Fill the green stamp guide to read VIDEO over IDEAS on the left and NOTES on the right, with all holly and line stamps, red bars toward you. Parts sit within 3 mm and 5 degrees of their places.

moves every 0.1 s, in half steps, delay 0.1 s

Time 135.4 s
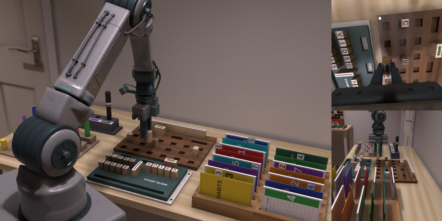C525 R487666556499600501541499591017e481543495

R507520434
R504530465
R501536487
R500536497
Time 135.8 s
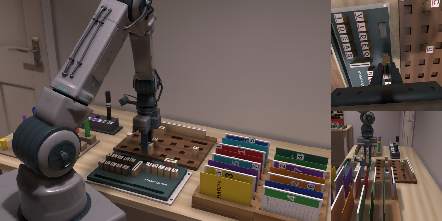C525 R489669541499600501541500591017e482539490

R500526500
R500516500
hold
hold
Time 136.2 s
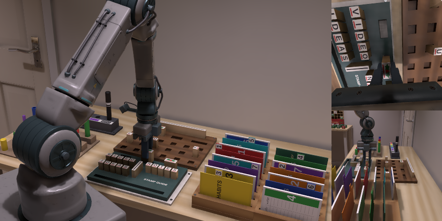C525 R489675541499600501541500591017e483542493

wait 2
R500502500
R500506500
R500510500
R500512500
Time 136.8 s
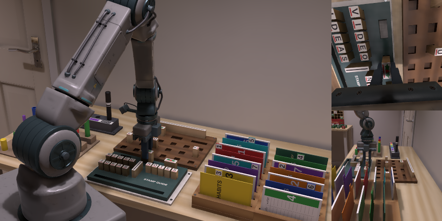C525 R489676541499600501541500591017e483543493

R500512500
R501510499
R501510499
R501510499
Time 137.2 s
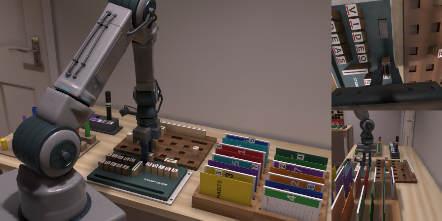C525 R489678541499600500541500591017e484544495

R500506500
hold
hold
R500500500500498500510
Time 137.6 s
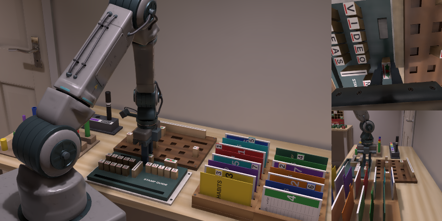C525 R489679541499600501541500591017e484545495

R500500500500498500509
hold
hold
hold
R500494500
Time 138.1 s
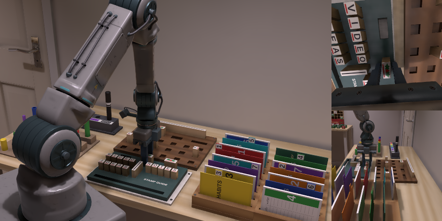C525 R489679541499600501540500592027e484545495

R500484500500502500500
R501468501
R501458504
R504462524
